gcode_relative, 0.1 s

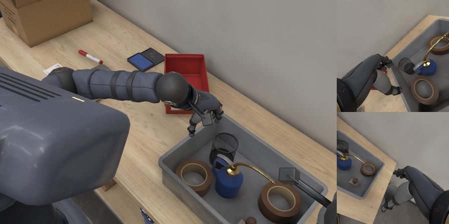R 461 -233 319, 0 0 -100, 100 0 0, 96, tips 15 -12 123, 21 106 124, 4 106 125, -13 107 122, -28 104 102. L 543 136 226, 4 1 -100, -99 12 -4, 72, tips 15 -3 124, 21 -91 126, 4 -91 125, -13 -91 122, -28 -92 108. Camera 59 -197 903, 48 48 -74, 72 -69 3

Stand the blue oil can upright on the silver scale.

T2 G91 G1 X2.9 Y-19.6 Z0.7 A-0.1 B0.0 C-0.7 S72.5
